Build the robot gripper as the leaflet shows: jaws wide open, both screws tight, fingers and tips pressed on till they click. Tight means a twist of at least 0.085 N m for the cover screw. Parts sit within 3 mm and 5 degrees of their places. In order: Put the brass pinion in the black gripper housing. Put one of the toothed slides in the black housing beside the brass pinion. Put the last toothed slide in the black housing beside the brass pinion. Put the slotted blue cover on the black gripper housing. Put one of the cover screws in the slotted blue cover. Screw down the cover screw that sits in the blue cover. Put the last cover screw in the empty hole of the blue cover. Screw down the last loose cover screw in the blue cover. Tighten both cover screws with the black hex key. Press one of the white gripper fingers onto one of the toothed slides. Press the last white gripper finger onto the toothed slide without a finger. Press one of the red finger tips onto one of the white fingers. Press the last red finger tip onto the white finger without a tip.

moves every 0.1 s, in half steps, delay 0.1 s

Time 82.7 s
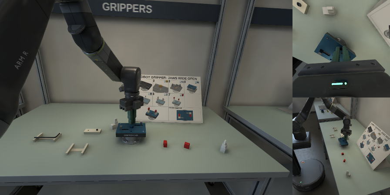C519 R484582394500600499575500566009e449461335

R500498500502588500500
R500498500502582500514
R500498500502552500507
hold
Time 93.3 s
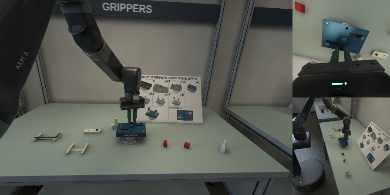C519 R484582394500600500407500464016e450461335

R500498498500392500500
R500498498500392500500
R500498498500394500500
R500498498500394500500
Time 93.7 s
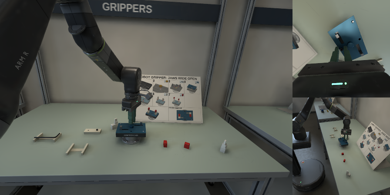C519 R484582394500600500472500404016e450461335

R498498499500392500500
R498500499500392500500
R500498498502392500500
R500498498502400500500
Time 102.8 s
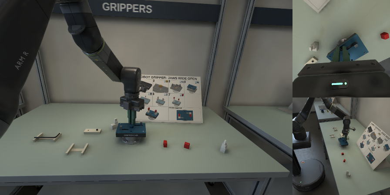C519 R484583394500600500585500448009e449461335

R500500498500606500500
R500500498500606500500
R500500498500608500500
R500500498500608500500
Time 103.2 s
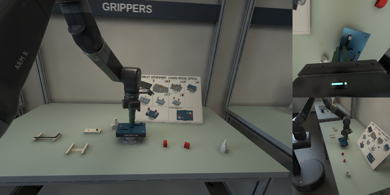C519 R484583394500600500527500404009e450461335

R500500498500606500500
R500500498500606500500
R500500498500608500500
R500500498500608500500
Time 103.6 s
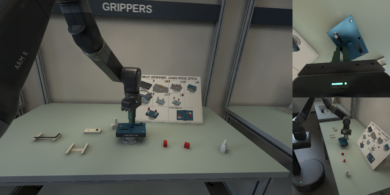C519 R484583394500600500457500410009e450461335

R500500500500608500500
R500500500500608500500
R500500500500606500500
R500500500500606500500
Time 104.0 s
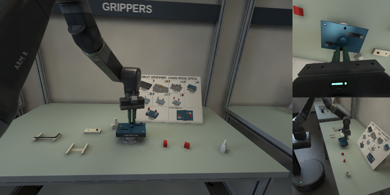C519 R484583394500600500404500470009e449461335

R500500500502608500500
R500500500502608500500
R500500500500608500500
R502500500500608500500
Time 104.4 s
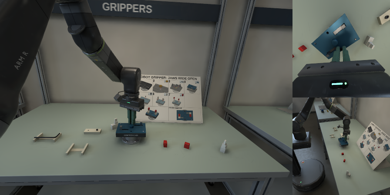C519 R484583394500600500419500558009e449461335

R502500500500606500500
R502500500501606498500
R502500500501608498500
R502500500500608500500
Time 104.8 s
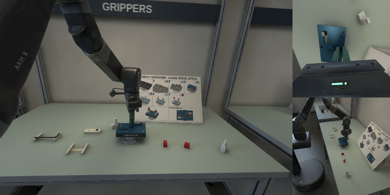C519 R484583394500600500487500599009e449462335

R501500498500608500500
R501500498500608498500
R501500498500608498500
R501500498501606498500
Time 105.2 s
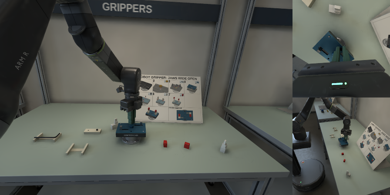C519 R484583394500600500556501583009e449462335

R501500498502606500500
R501500498500600500514
R501500498500562500507
R500500498500522498500
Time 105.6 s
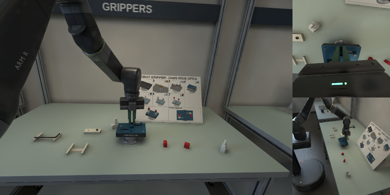C519 R484583394500600500600500508009e450462335

hold
R500498498
hold
hold
hold
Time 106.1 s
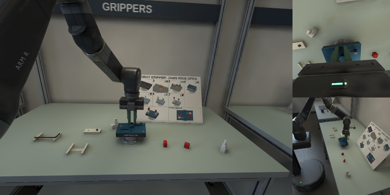C519 R484583394500600500600500499016e449462335

R500498498500454500500
R500498498500410500500
R498498499500396500500
R498498499500394500500
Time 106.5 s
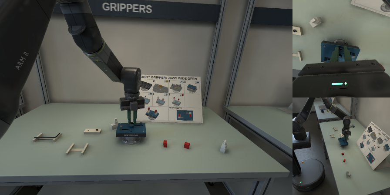C519 R484583394500600500591500541016e449462335

R500498498500392500500
R500500498500394500500
R500500498500394500500
R498498499500394500500
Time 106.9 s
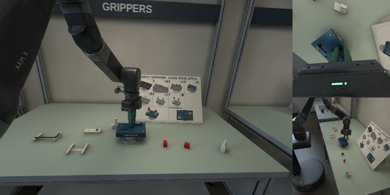C519 R484583394500600500533500594016e449461335

R498498499500394500500
R500498498500394500500
R500498498500394500500
R500498498500394500500
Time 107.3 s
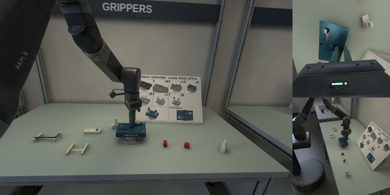C519 R484583394500600500454500589016e449461335

R498498499500394500500
R498498499500394500500
R500500498500394500500
R500500498500394500500
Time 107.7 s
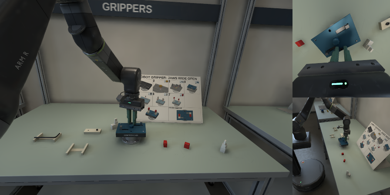C519 R484583394500600500404500528016e449461335

R500498498500394500500
R498498499500394500500
R500498498500394500500
R500498498500394500500
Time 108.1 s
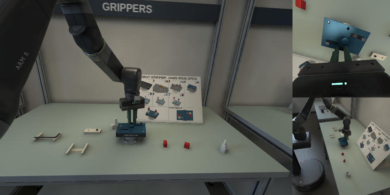C519 R484583394499600500414499450016e450462335

R500498498502394500500
R498498499502400500500
R497498497500438498500
hold
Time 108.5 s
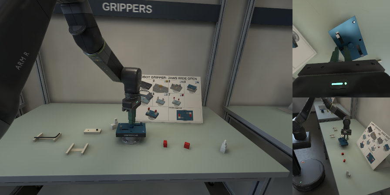C519 R484583394499600500471500404016e450462335

R500498498500498500500
R500498498500500500485
hold
hold
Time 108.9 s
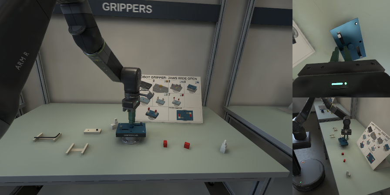C519 R484583394500600499474499403014e450462335

hold
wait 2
R500498498502544500500
R500500498502590500500
R500500498500606500500
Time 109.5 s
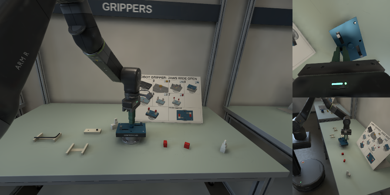C519 R484583394500600500461500408009e449461335

R500498500500606500500
R500498500500606500500
R500500500500606500500
R500500500502606500500
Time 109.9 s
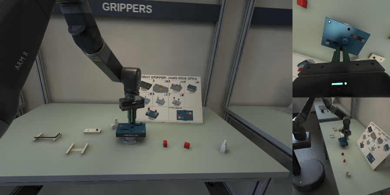C519 R484583394500600500407500464009e450462335

R500500500502606500500
R500500500500606500500
R500498500500606500500
R500498500500606500500
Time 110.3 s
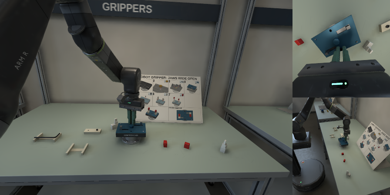C519 R484583394500600500410500543009e449462335

R502500500502606500500
R502500500501606498500
R502500500500606498500
R502498500500606500500
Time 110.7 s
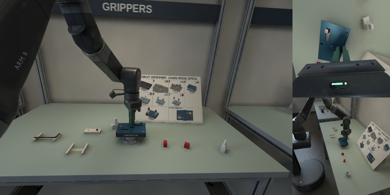C519 R484583394500600500469500595009e449462335

R502498500502606500500
R501498498501606498500
R501498498500606498500
R501498498500606500500
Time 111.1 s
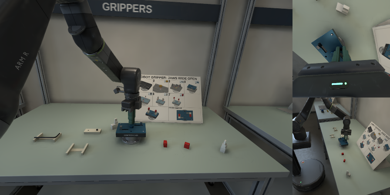C519 R484583394500600500547500588009e449462335

R501498498500606500500
R501498498500606500500
R501498498500600498515
R501498498500562498507
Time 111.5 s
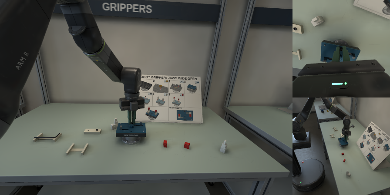C519 R484583394499600500596501526009e450462335

hold
R500498498500504500500
R500498498500500500500
hold
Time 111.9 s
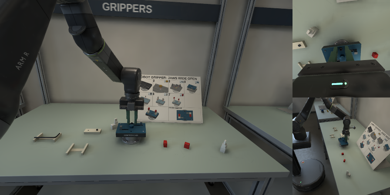C519 R484583394500600500600500499024e450462335

hold
hold
hold
R498500499500454500500
R498500499500410500500
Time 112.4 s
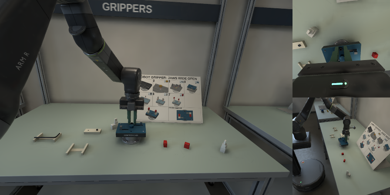C519 R484583394500600500600500499016e450462335

R500498498502394500500
R500498498502392500500
R500498498500392500500
R498498499500392500500
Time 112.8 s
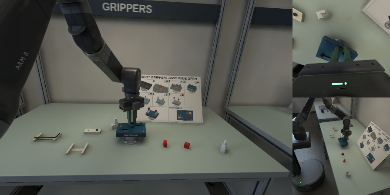C519 R484583394500600500574500567016e450462335

R498498499500394500500
R500498498500394500500
R500498498500392500500
R500498498500392500500
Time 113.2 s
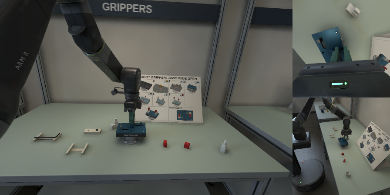C519 R484583394500600500502500600016e449462335

R500498498500392500500
R500498498500394500500
R498500499500394500500
R498500499500392500500
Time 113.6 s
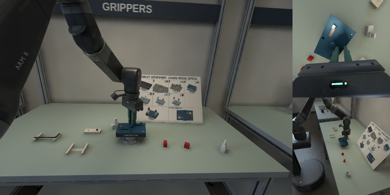C519 R484583394500600500428500569016e450462335

R500498498500392500500
R500498498500392500500
R500498498502392500500
R498498499502394500500
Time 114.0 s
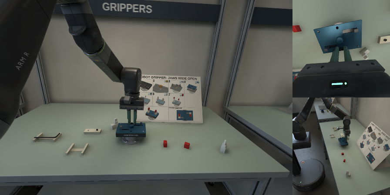C519 R484583394500600500400500494016e450462335

R498498499500394500500
R500498498500392500500
R500498498500392500500
R500498498500392498500
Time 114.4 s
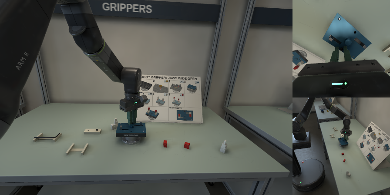C519 R484583394499600500436500423016e450462335

R498498499502392500500
R497498497500394500500
R500498498500394500500
R500500498500392500500
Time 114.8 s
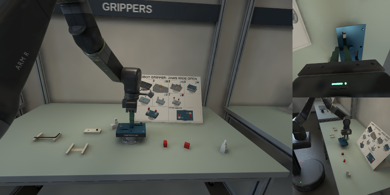C519 R484583394500600500512500401016e450462335

R500500498500392500500
R498498499500400500500
R498498499502438500500
R500498498
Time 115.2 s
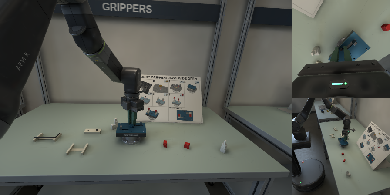C519 R484583394500600499580500440016e450462335

R500498498500498500500
R500498498500500500485
hold
hold
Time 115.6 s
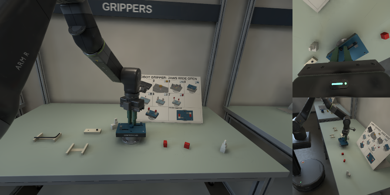C519 R484583394500600500585500448016e449462335

hold
hold
hold
R500498498500544500500
R500498498500588500500
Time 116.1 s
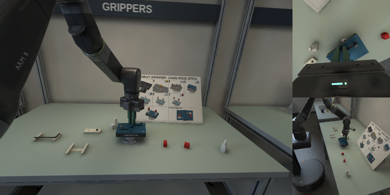C519 R484583394500600500585500448009e449462335

R500498498500604500500
R500498498500604500500
R500498498500604500500
R500498498500604500500
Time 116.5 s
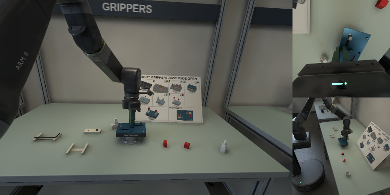C519 R484583394500600500538500407009e450462335

R500498498500604500500
R500498498500604500500
R500498498500604500500
R500498498500604500500
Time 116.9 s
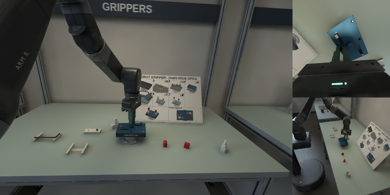C519 R484583394500600500461500408009e450462335

R500498498500604500500
R500498500500602500500
R500498500500602500500
R500498500500604500500
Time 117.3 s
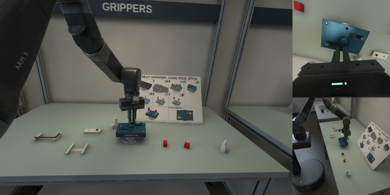C519 R484583394500600500404500472009e450462335

R500498498500606500500
R500498498500604500500
R500498498500604500500
R500498498500604500500
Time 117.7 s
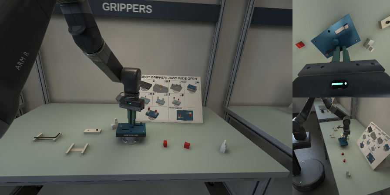C519 R484583394500600500413500549009e450462335

R500498498500604500500
R500498498500606500500
R500498498500606500500
R500498498500604500500
